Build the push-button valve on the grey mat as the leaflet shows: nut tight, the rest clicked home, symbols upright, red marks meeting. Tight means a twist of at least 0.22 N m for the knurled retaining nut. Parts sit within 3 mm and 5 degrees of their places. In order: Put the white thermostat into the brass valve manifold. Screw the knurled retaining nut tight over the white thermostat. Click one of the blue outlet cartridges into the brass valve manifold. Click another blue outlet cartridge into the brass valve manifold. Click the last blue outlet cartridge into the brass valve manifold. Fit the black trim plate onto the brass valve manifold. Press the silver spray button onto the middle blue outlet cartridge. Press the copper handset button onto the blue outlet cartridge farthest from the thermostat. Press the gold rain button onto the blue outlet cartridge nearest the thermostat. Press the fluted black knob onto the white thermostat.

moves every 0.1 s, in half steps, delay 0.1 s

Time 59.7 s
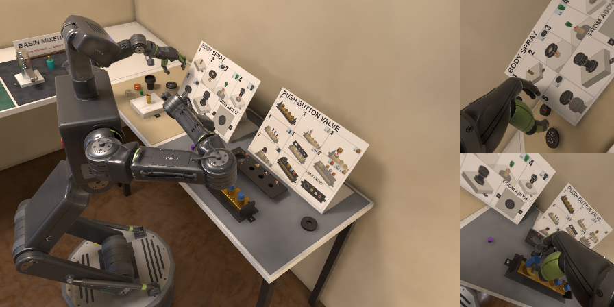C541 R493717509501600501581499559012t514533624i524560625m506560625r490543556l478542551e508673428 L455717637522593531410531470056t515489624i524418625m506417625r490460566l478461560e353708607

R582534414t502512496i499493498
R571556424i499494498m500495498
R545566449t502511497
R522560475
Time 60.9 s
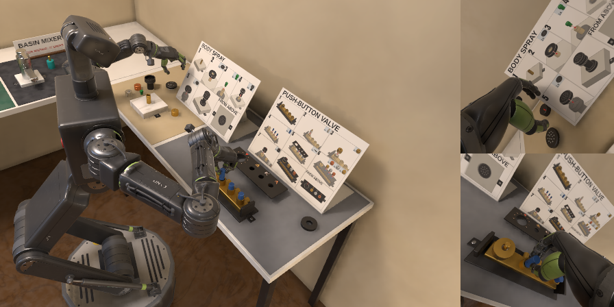C541 R512734491500600501581500558011t514534624i524559625m507560625r490542557l478542551e497686399 L455717637522593531410531470056t515489624i524418625m506417625r490460566l478461560e353708607

R499516498l501500500
R498522497i497486495
R501524497t504525490
R501528497e500506500
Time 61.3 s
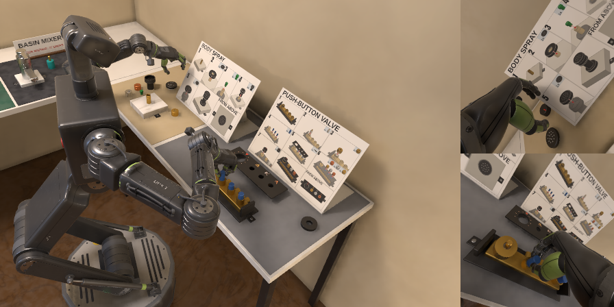C541 R512738491500600501581499558011t514534624i524559625m505560625r490543556l478542551e497688399 L455717637522593531410531470056t515489624i524418625m506417625r490460566l478461560e353708607

R499526498t504524491i497487495m500489495
R498526497t504523491
Rt504522492i498488496m500489496
Rm500490496
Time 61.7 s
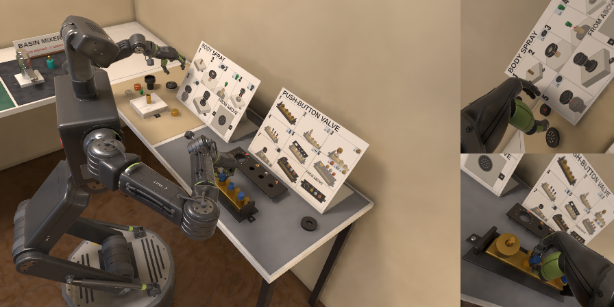C541 R512740491501600501581498558011t514533624i523559625m505560624r490543556l478542551e497688399 L455717637522593531410531470056t515489624i524418625m506417625r490460566l478461560e353708607

R501516497
hold
R499514498t504521493i498489496
R499506498m500491497
R499500498
R499498498i497490496
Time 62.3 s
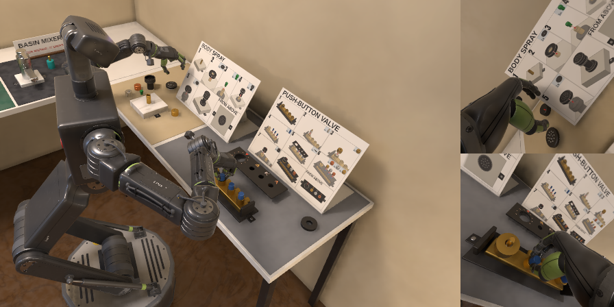C541 R512740491501600501581499558011t514533624i524558625m506560625r490543556l478542551e497688399 L455717637522593531410531470056t515489624i524418625m506417625r490460566l478461560e353708607

R499496498
R499496498t503520493m500492496
Rt503519493i498490496
hold
Rt503518494m500492497
Rt502514496i499492498m500494498
R499498498t501505499i499497499m500498499
Rt500499500i500501500m500501500
R499500498t500497500i500503500m500503500
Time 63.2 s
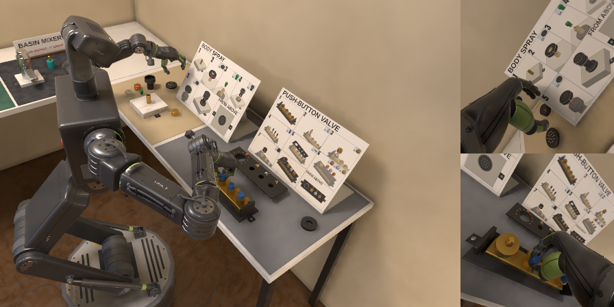C541 R512740491500600501581499558012t514532624i524559625m506560625r490543556l478542551e497688399 L455717637522593531410531470056t515489624i524418625m506417625r490460566l478461560e353708607

Rt500495500i500505500m500505500
R499498498t501484500i500516500m500517500r500498503l500498502
R499492498t501474500i499522501m500527500r500499503l500499503
R502468499t501467500i500535500m500532500r500498506l501498506
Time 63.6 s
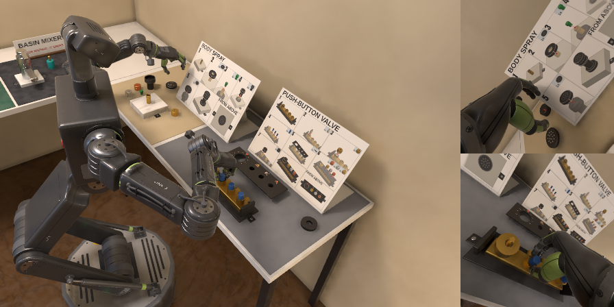C541 R512740491500600501581500558026t514526625i524566626m506567625r490543557l478541552e497688399 L455717637522593531410531470056t515489624i524418625m506417625r490460566l478461560e353708607

R508444502t501471498i500528499m500528500r500499503l500499504
R541440520501498497500i500518498m500518499r500500502l500500503
R576454540502496496500t500492498i500508498r500500502l500500502
R596482551504496495500i500505499m500503500l501499502e526488548
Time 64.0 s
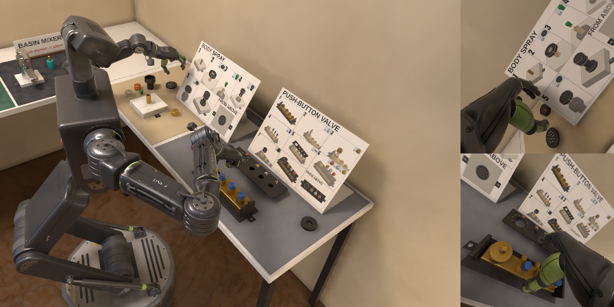C541 R516731493501600501581499559096t515491624i524601625m506603626r490541562l478540557e498684401 L455717637522593531410531470056t515489624i524418625m506417625r490460566l478461560e353708607

R602510553504496495500r500500502l501499502
R597540550500496500500i500501500r500500502
R586560543498498504500
R556564529498498501500
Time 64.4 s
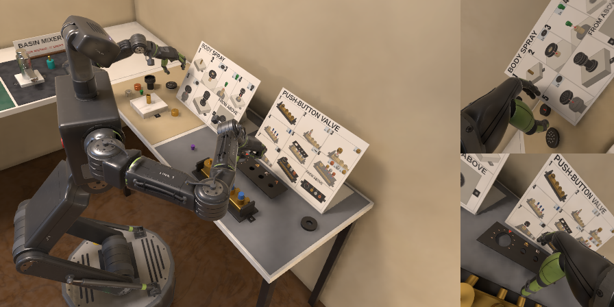C541 R539734507501600502579498561096t515488623i524606624m506607626r490541565l479539559e505686417 L455717637522593531410531470056t515489624i524418625m506417625r490460566l478461560e353708607

R528558512498498501500r500499501
R508536502
hold
hold
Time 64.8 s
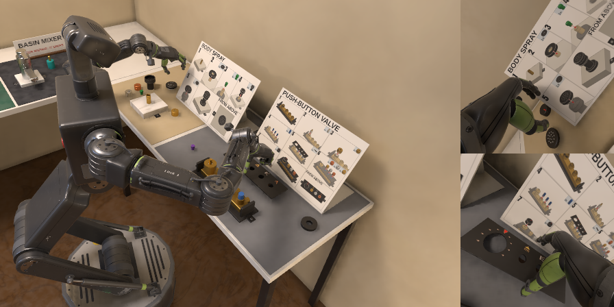C541 R545743510500600500578500562096t515488623i524606624m506606626r490540566l479539559e506690420 L455717637522593531410531470056t515489624i524418625m506417625r490460566l478461560e353708607

hold
hold
hold
R499498496
hold
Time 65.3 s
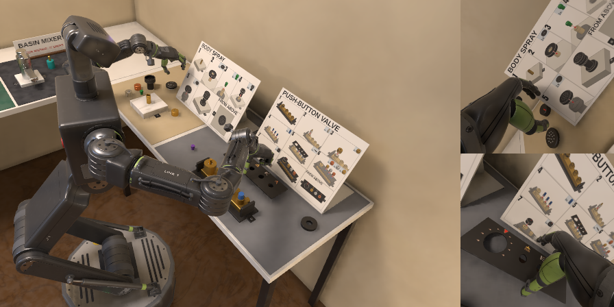C541 R545744510500600500578499562096t515488623i524606624m506606626r490540566l479539559e506690420 L455717637522593531410531470056t515489624i524418625m506417625r490460566l478461560e353708607

hold
hold
R499518498
R500536500
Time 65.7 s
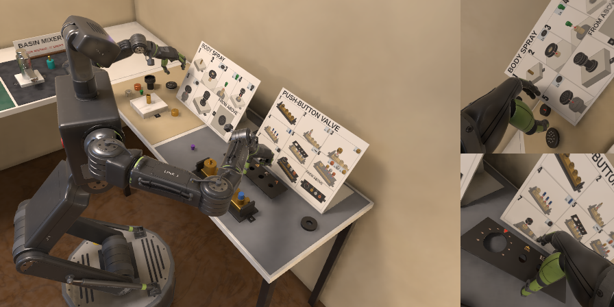C541 R545744510500600501578499562096t515488623i524606624m506606626r490540566l479539559e506690420 L455717637522593531410531470056t515489624i524418625m506417625r490460566l478461560e353708607

R500532500e500512507
R499518498e501502504
hold
R498500497
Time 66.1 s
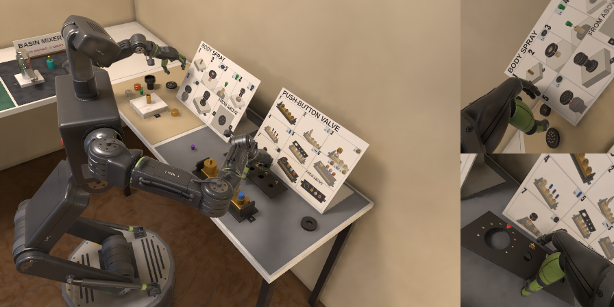C541 R545750510500600500578500562096t515488623i524606624m506606626r490540566l479539559e506692421 L455717637522593531410531470056t515489624i524418625m506417625r490460566l478461560e353708607

hold
hold
Rt500505501i500495501m500494499
R499496498t500512501i500488501m500488499
R499498498t500512501i500487501m500488500
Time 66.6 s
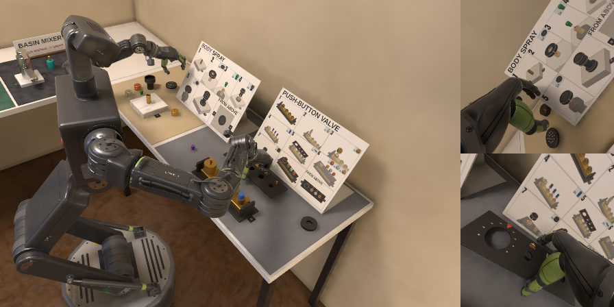C541 R545751510500600501578499562096t515489623i524605625m506605625r490540566l479539559e505693421 L455717637522593531410531470056t515489624i524418625m506417625r490460566l478461560e353708607

Rt500504501i500499500m500499501
Rt500512502i500497501m500496501r500500498l500500499
Rt501524501i499491501m500491500r500500497l500500497
R501494497t502533499i499485501m500485499r500500497l501500497
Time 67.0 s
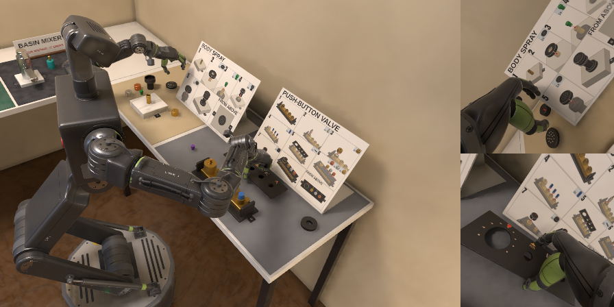C541 R545751510500600501578499562084t515497625i524596626m506597626r490540566l479539559e505693421 L455717637522593531410531470056t515489624i524418625m506417625r490460566l478461560e353708607

R501488497r500500497
R501478497t501530498i499484501m500484499r500500497l501501497
R499468498
R497462499r500500497l500500498
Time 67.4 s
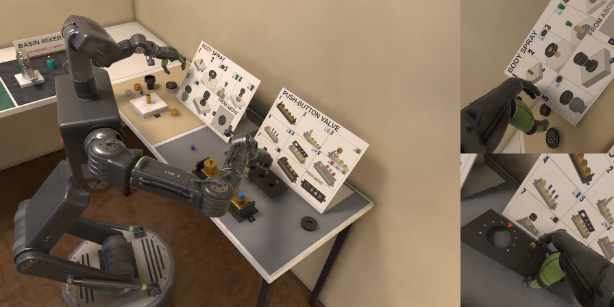C541 R546748510500600500578499562079t515501625i524595626m506595626r490540561l479539555e506691420 L455717637522593531410531470056t515489624i524418625m506417625r490460566l478461560e353708607

R496460498r500501497l500500498
R499472498
R501488497
Rr499501498l500501499
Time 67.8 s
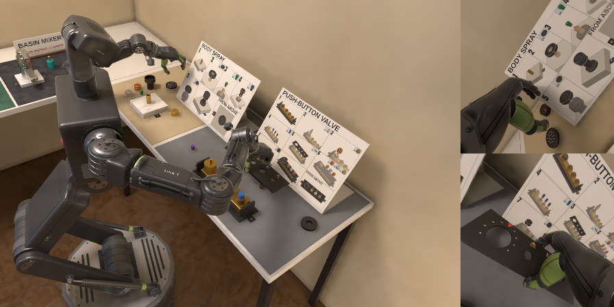C541 R545742510500600501578499562079t515501625i524595626m506595626r491541558l479540553e506689420 L455717637522593531410531470056t515489624i524418625m506417625r490460566l478461560e353708606

hold
R498492497
R489470491r500501499l500501499
R475448481
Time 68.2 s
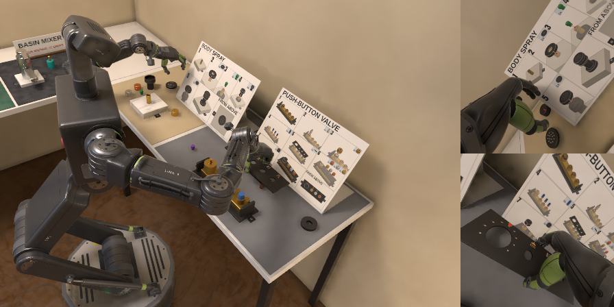C541 R545742510500600500578500562079t515501625i524595626m506595626r490542557l479541552e506689420 L455717637522593531410531470056t515489624i524418625m506417625r490460566l478461560e353708607

R451436464
R430436444499500498500e480464439
R416446434
R408464430497498499500
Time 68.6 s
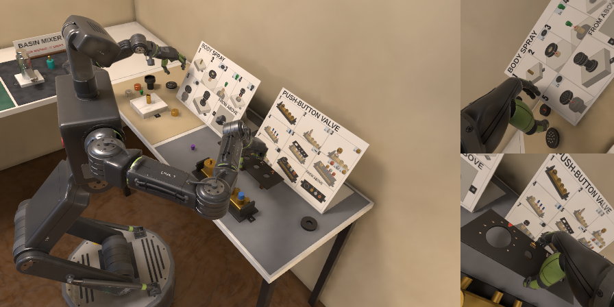C541 R533729501502600500578498562079t515501625i524595626m506595626r490542556l478541551e501682406 L455717637522593531410531470056t515489624i524418625m506417625r490460566l478461560e353708607

R412492432
R422522440
R453544464498500501500
R484550487
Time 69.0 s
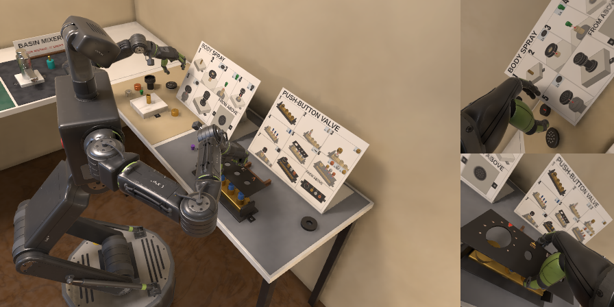C541 R517728488503600499578498563079t515501625i524595626m506595626r490542556l478541551e495682395 L455717637522593531410531470056t515489624i524418625m506417625r490460566l478461560e353708607

R497534499
hold
R499498498
hold
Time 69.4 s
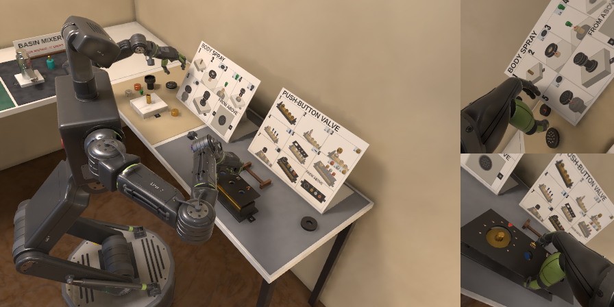C541 R515736487502600499578499563079t515501625i524595626m506595626r490542556l478541551e494686394 L455717637522593531410531470056t515489624i524418625m506417625r490460566l478461560e353708607

hold
R499500498
R499504498t500530499r500501500
R499504498
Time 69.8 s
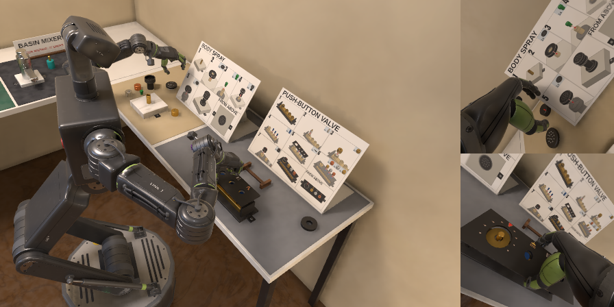C541 R515736486502600499578499563079t515501625i524595626m506595626r490542556l478541551e494686394 L455717637522593531410531470056t515489624i524418625m506417625r490460566l478461560e353708607

R499504498
R499508498e500500500
R499514498e500500500
R499516498
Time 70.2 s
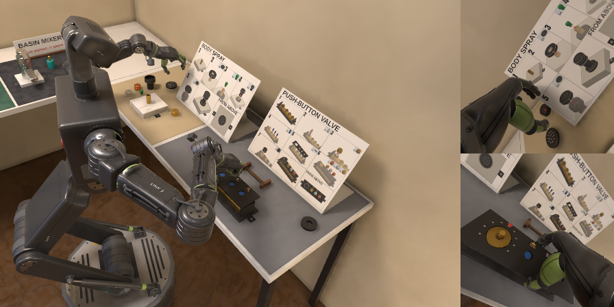C541 R515739486502600499578499563079t514501625i524595626m506595626r490543556l478541551e494686394 L455717637522593531410531470056t515489624i524418625m506417625r490460566l478461560e353708607

R499514498
R499508498
R499504498
hold
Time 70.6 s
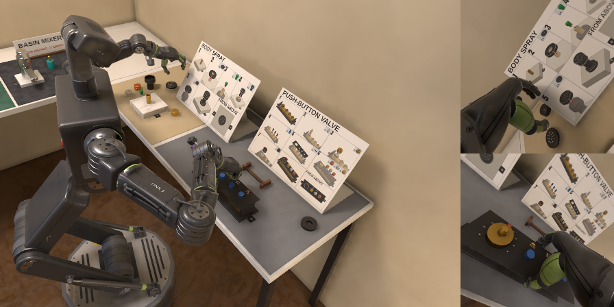C541 R515742486502600498578499563079t514501625i524595626m506595626r490543556l478541551e494688394 L455717637522593531410531470056t515489624i524418625m506417625r490460566l478461560e353708607

hold
R499500498t501523500i500488501m500489499 Lt500504500i500495500m500496500
R499502498t500508501i500496501m500496500
Rt500499500i500501500m500501500
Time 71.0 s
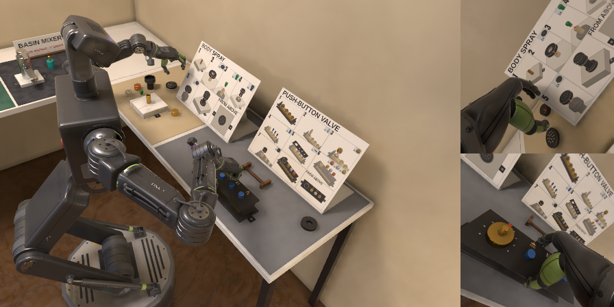C541 R515742487502600499578499563080t514500625i524595626m506595626r490543556l478541551e494688394 L455717637522593531410531470062t515491624i524414625m506415625r490460566l478461560e353708607

Rt500497500i500503500m500503500 L497496499i500499500
R499500498t500496500i500505500m500505500 L488492501497492499500
R499494498t501493499m500507500r500499502l500499501 L475490503492482498500
R499470496499502498500t501494499i500504500m500505500r500498506l501498505 L458494507488474496500
